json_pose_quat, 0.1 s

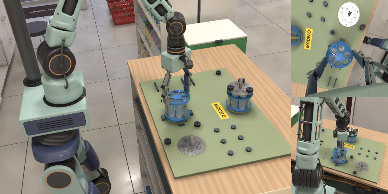R 434 -14 116, 0 0 -100, -86 -50 0, 98. Base. Camera 148 -1032 832, 13 82 -56, 98 -20 -7
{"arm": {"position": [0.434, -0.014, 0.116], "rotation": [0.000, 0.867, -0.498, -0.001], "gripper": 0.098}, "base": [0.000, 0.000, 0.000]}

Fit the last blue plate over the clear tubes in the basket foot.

{"arm": {"position": [0.434, -0.014, 0.111], "gripper": 0.089}}
